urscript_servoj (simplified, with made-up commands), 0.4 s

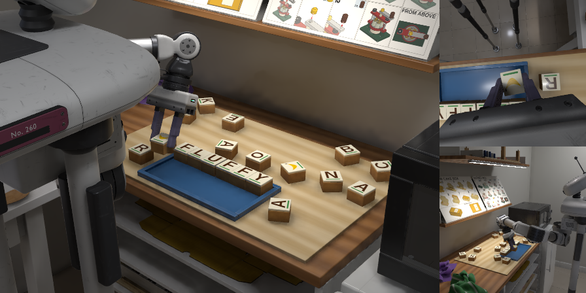R joints -78 108 84 114 53 107 135, 559 130 949, -43 -4 -90, -10 99 0, 39. Torso joints 552. Base. Camera -408 -843 1624, 69 57 -45, 64 -77 0
servoj([-1.3622, 1.8873, 1.4592, 1.9828, 0.9291, 1.8692, 2.3628])
rq_move(164)
set_torso([0.552])
set_base([0.000, 0.000, 0.0000])

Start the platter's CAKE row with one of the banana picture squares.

servoj([-1.3804, 1.8758, 1.4395, 2.0338, 0.9618, 1.9046, 2.4599])
rq_move(167)
